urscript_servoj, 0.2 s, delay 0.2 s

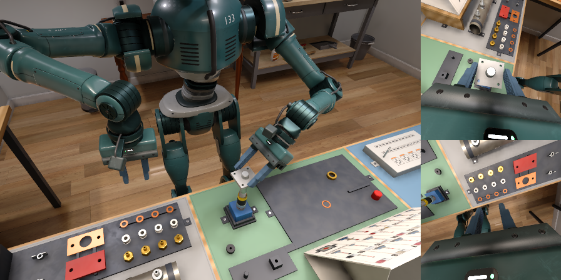R joints 122 60 -123 116 -80 82 54, 403 -287 1066, -1 -5 -100, -7 -100 5, 36. L joints 47 29 -53 106 -105 68 -27, 444 -14 1004, 8 -70 -71, -99 -11 -1, 57. Torso joints 472. Base. Camera 829 -256 1539, -69 25 -68, 34 94 0
servoj([2.1252, 1.0512, -2.1503, 2.0187, -1.3938, 1.4244, 0.9463]) # right
rq_move(173) # right
servoj([0.8130, 0.5129, -0.9255, 1.8434, -1.8315, 1.1828, -0.4664]) # left
rq_move(123) # left
set_torso([0.472])
set_base([0.000, 0.000, 0.0000])

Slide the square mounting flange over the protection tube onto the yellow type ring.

servoj([2.1235, 1.0508, -2.1513, 2.0189, -1.3956, 1.4223, 0.9469]) # right
servoj([0.6941, 0.4981, -0.9526, 1.7470, -1.8849, 1.0818, -0.6012]) # left
rq_move(140) # left
set_torso([0.473])
set_base([0.000, 0.000, 0.0001])
